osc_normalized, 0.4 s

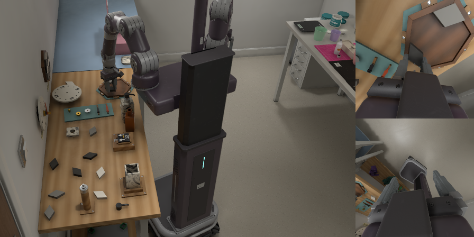R 246 -365 276, 0 0 -100, -68 -73 0, 94. L 459 213 55, -1 0 -100, 21 -98 0, 35. Base. Camera -1233 799 1336, 65 -40 -64, -49 -87 5

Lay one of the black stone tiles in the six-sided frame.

[0.000, 0.000, 0.000, 0.000, 0.000, 0.000, -1.00, -0.006, 0.004, -0.011, 0.000, 0.000, 0.000, 0.43, 0.000, 0.000, 0.000]
